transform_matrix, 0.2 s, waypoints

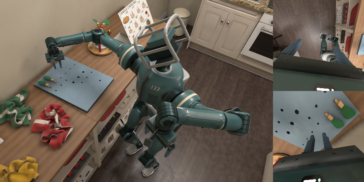R 383 -620 121, -1 -3 -100, 96 -28 -1, 27. L 333 303 449, 0 0 -100, 0 -100 0, 110. Base. Camera 674 512 1232, -43 -46 -78, -79 61 8
right matrix: 0.275 0.961 -0.014 0.383 0.961 -0.276 -0.028 -0.620 -0.031 -0.006 -1.000 0.121; gripper: 0.027
left matrix: 1.000 0.001 0.001 0.333 0.001 -1.000 0.000 0.303 0.001 0.000 -1.000 0.449; gripper: 0.110
base: 0.000 0.000 0.000

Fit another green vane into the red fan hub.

right matrix: -0.018 1.000 -0.003 0.413 1.000 0.018 -0.019 -0.611 -0.019 -0.004 -1.000 0.108
left matrix: 1.000 0.001 0.000 0.333 0.001 -1.000 0.000 0.303 0.000 0.000 -1.000 0.448
